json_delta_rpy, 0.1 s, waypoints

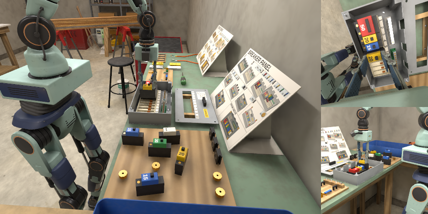R 353 205 107, -1 0 -100, 99 15 -1, 43. Base. Camera 580 -583 486, -17 83 -53, 98 21 1

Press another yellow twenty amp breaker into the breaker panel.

{"arm": {"position": {"x": 0.1, "y": -1.8, "z": -1.4}, "rotation": {"roll": 0.2, "pitch": 0.0, "yaw": 0.0}, "grip": 0.24}, "base": {"forward": 0.7, "left": -0.2, "turn_left": 0.0}}
